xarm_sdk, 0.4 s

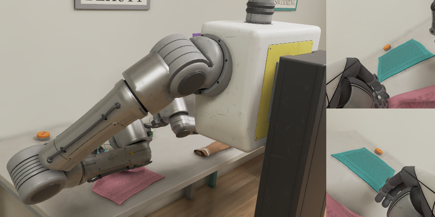R 518 -52 97, 14 9 -99, 98 9 15, 39, tips 14 23 134, 25 78 135, 6 78 135, -11 79 131. L 490 124 96, 25 -5 -97, -96 -10 -25, 0, tips 19 -50 131, 25 -63 136, 5 -60 135, -11 -54 131. Base. Camera -419 802 667, 66 -69 -31, -71 -70 7
right.set_servo_cartesian([517.9, -51.7, 96.6, 171.4, -4.4, 96.0])
right.set_gripper_position(321)
right.move_thumb(14.0, 23.1, 134.5)
right.move_index(24.6, 78.4, 135.2)
right.move_middle(6.4, 78.5, 135.3)
right.move_ring(-11.3, 79.1, 131.4)
left.set_servo_cartesian([489.9, 124.1, 95.8, -165.7, -4.2, -85.5])
left.set_gripper_position(0)
left.move_thumb(18.8, -50.3, 131.2)
left.move_index(25.0, -62.5, 136.4)
left.move_middle(5.3, -59.7, 134.9)
left.move_ring(-10.9, -53.9, 131.1)
base.move(0.0, 0.0, 0.0)

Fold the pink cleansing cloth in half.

right.set_servo_cartesian([522.8, -49.7, 90.7, 175.5, -4.6, 96.2])
right.set_gripper_position(318)
right.move_thumb(13.9, 23.6, 134.5)
right.move_index(24.6, 77.7, 135.2)
right.move_middle(6.5, 77.7, 135.3)
right.move_ring(-11.3, 78.3, 131.4)
left.set_servo_cartesian([489.8, 124.0, 95.8, -165.7, -4.2, -85.4])
left.move_thumb(21.7, -79.8, 114.1)
left.move_index(20.7, -36.4, 124.3)
left.move_middle(5.5, -48.9, 129.6)
base.move(0.0, -0.1, 0.0)
